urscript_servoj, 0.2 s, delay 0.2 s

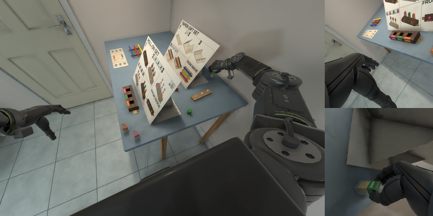R joints 66 65 -78 40 131 -38 -103, 591 -625 53, 38 -41 -83, 74 67 0, 19, tips 13 23 104, 20 56 105, 5 55 106, -8 34 54, -18 33 48. L joints 114 81 -108 137 72 -61 42, 422 240 191, 0 0 -100, -94 34 0, 81, tips 13 10 103, 18 -89 104, 3 -90 105, -11 -90 102, -24 -88 86. Torso joints 720. Base. Camera 120 -29 540, 53 -22 -82, -38 -92 0
servoj([1.1476, 1.1279, -1.3690, 0.7016, 2.2802, -0.6609, -1.7910]) # right
rq_move(194) # right
set_thumb([0.013, 0.023, 0.104]) # right
set_index([0.020, 0.056, 0.105]) # right
set_middle([0.005, 0.055, 0.106]) # right
set_ring([-0.008, 0.034, 0.054]) # right
set_little([-0.018, 0.033, 0.048]) # right
servoj([1.9814, 1.4106, -1.8913, 2.3895, 1.2631, -1.0729, 0.7303]) # left
rq_move(0) # left
set_thumb([0.013, 0.010, 0.103]) # left
set_index([0.018, -0.089, 0.104]) # left
set_middle([0.003, -0.090, 0.105]) # left
set_ring([-0.011, -0.090, 0.102]) # left
set_little([-0.024, -0.088, 0.086]) # left
set_torso([0.720])
set_base([0.000, 0.000, 0.0000])

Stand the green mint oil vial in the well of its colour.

servoj([1.2056, 1.1657, -1.4100, 0.7593, 2.2422, -0.6687, -1.7281]) # right
rq_move(240) # right
set_thumb([0.013, 0.037, 0.101]) # right
set_index([0.019, 0.049, 0.103]) # right
set_middle([0.005, 0.046, 0.103]) # right
set_ring([-0.008, 0.034, 0.051]) # right
set_little([-0.017, 0.033, 0.046]) # right
